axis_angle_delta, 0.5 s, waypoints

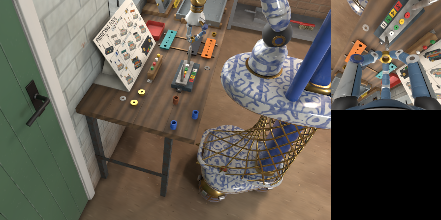R 406 -116 948, 1 0 -100, 98 20 1, 21, tips 0 -18 146, 15 9 146, -17 10 146. Base. Camera 230 1047 1745, 16 -64 -75, -96 -29 5

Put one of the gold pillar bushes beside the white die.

position: 0.0 0.6 -0.7; rotation: 0.37 0.33 -0.87 1.1; gripper: 0.6; thumb: 0.0 1.3 -0.6; index: -1.6 -0.9 -0.9; middle: 1.7 -1.0 -0.9
base: 0.0 0.0 0.0
